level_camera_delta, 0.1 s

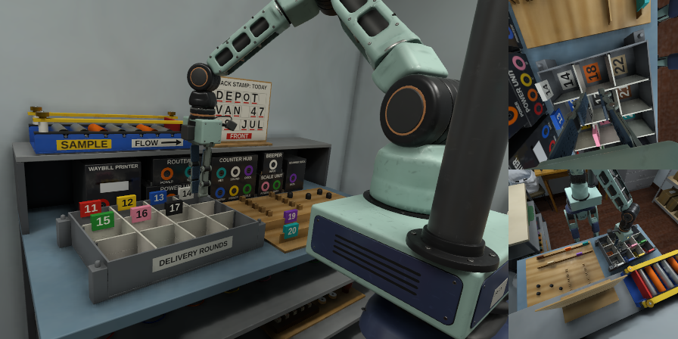R -125 253 827, 0 100 0, 66 0 -75, 27. Base. Camera 1171, 2 23 97, 100 -9 0

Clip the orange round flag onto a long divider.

R549500512500501500503
